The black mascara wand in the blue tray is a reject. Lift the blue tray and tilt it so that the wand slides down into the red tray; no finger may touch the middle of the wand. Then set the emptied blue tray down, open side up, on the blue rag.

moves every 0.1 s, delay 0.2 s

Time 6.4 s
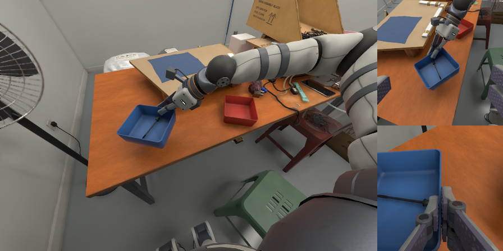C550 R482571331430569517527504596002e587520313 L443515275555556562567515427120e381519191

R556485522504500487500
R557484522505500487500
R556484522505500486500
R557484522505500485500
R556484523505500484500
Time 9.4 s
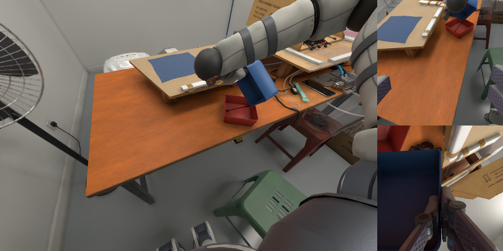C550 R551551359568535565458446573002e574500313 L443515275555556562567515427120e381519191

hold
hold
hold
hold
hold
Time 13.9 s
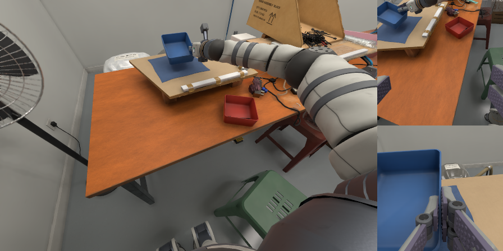C550 R507555422464527589593507536002e571531319 L444515274555556562567515427120e381519191

hold
R499504500495500499500
R498507499490499497500
R498508499485499495500
R499509500482499494500
R499508501481500494500
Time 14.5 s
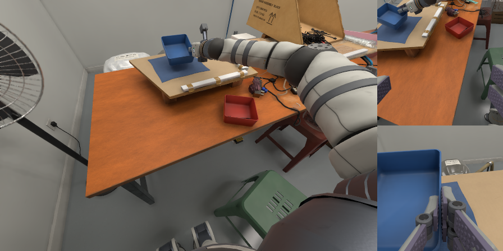C550 R506556422464533587593507536002e569528320 L444515275555556562567515427120e381519191

R498507500482500494500
R497507499485499495500
R497506499488499497500
R498504499493499498500
hold
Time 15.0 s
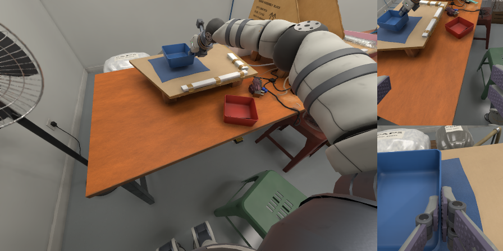C550 R506560422467559574593508535002e558521321 L444515275555556562567515427120e381519191

hold
hold
R500501500
R500503500
R500505500
R500506500
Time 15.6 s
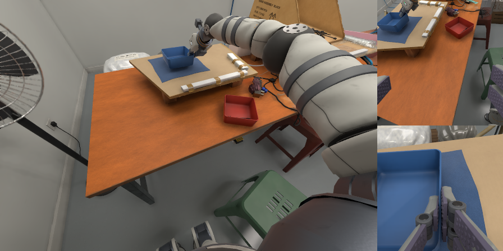C550 R505561422468564570593509535002e553522321 L444515275555556562567515427120e381519191

R500506500
R500506500
R500506500
R500506500
R500500500500500500500
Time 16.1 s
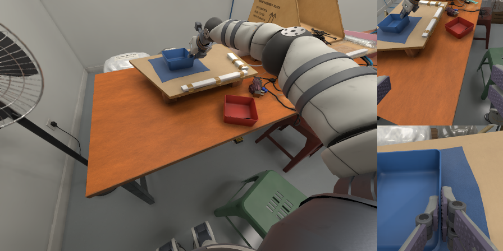C550 R505564422468564570593509535002e554523322 L444515275555556562567515427120e381519191

hold
hold
hold
hold
hold
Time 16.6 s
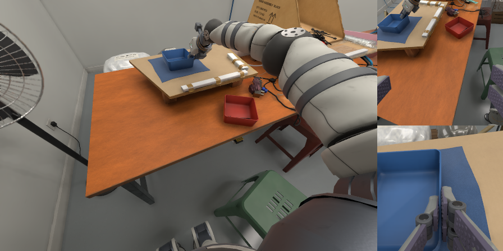C550 R505564422468564570593509535002e554523322 L444515275555556562567515427120e381519191

R500500500499500500530
hold
hold
hold
hold
hold
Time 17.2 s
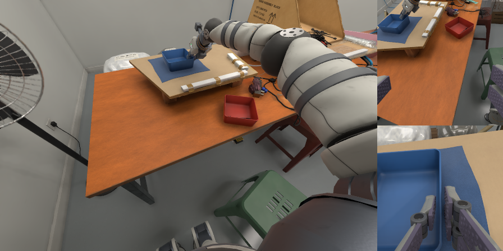C550 R505564422468564570593509535022e553523322 L444515275555556562567515427120e381519191

hold
R502493497
R504481493
R507468486
R509461479500500500540
R513461473500500500540
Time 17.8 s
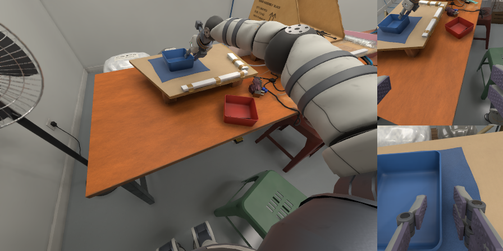C550 R506561421468564570593509535036e556521321 L444515274555556562567515427120e381519191

R515463469500500500540
R515468468499500500540
R514474470499500500540
R510483479499500500537
R505492489
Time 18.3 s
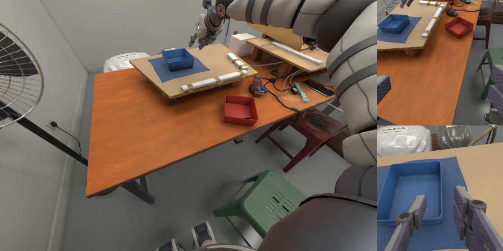C550 R511544409468563570593509535043e573508316 L444515275555556562567515427120e381519191

hold
hold
hold
hold
hold
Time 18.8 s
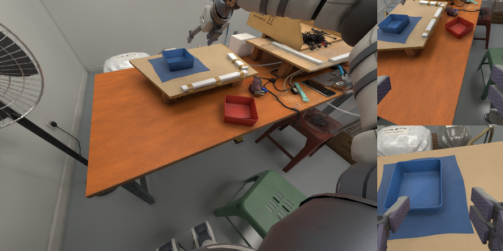C550 R514539403468564570593509535080e579506314 L444515275555556562567515427120e381519191

hold
hold
hold
hold
hold
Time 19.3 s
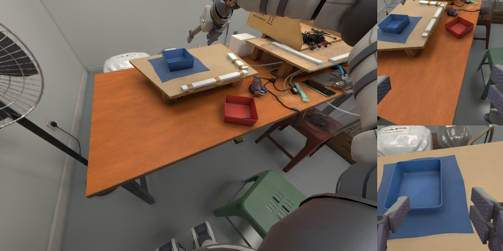C550 R514539403468564570593509535080e579506314 L444515275555556562567515427120e381519191

hold
hold
hold
hold
hold
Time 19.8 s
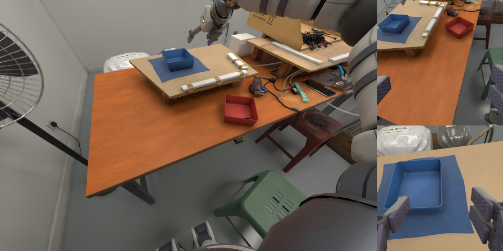C550 R514539403468564570593509535080e579506314 L444515275555556562567515427120e381519191

done
